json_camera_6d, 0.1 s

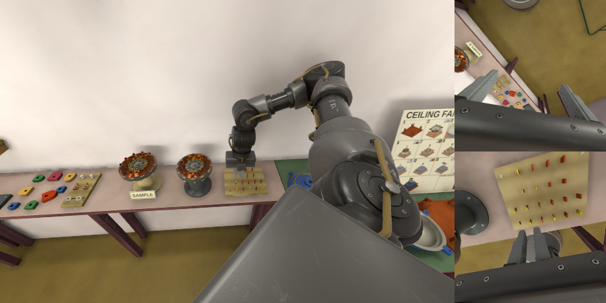R 47 100 735, -4 73 68, 100 -2 7, 14. L -554 66 212, 0 73 68, -69 49 -53, 110. Base. Head -46 43. Camera 690, 0 -73 -68
{"right": {"position": [0.047, 0.100, 0.735], "rotation": [-0.067, -0.679, 0.731, 0.997, -0.019, 0.073], "gripper": 0.014}, "left": {"position": [-0.554, 0.066, 0.212], "rotation": [0.721, 0.473, -0.507, -0.693, 0.492, -0.526], "gripper": 0.110}, "base": [0.000, 0.000, 0.000], "head": [-0.804, 0.752]}

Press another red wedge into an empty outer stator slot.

{"right": {"position": [0.067, 0.133, 0.758], "rotation": [-0.067, -0.684, 0.727, 0.998, -0.041, 0.053], "gripper": 0.014}, "left": {"position": [-0.554, 0.065, 0.211], "rotation": [0.720, 0.474, -0.507, -0.694, 0.492, -0.526], "gripper": 0.110}, "base": [0.000, 0.000, 0.000], "head": [-0.804, 0.752]}
